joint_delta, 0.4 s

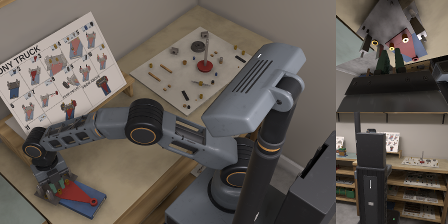R joints -37 52 65 9 70 48, 490 363 78, -18 5 -98, -25 -97 0, 16. Torso joints 505. Base. Camera -205 616 1186, 43 -49 -76, -75 -66 0

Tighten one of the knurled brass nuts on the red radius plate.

R501453531475494349500 B500500500
